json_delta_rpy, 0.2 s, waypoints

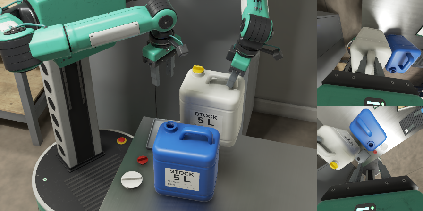R 564 19 387, 0 0 -100, 20 -98 0, 48. L 625 233 307, -23 -16 -96, 59 -81 0, 22. Camera 1541 -655 1339, -62 41 -67, 58 82 -3

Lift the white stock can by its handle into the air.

{"right": {"position": {"x": -41.5, "y": 33.9, "z": -16.8}, "rotation": {"roll": 0.1, "pitch": 0.5, "yaw": 8.0}}, "left": {"position": {"x": -34.6, "y": -29.4, "z": 2.0}, "rotation": {"roll": -0.2, "pitch": 0.4, "yaw": -0.1}, "grip": 0.00}}
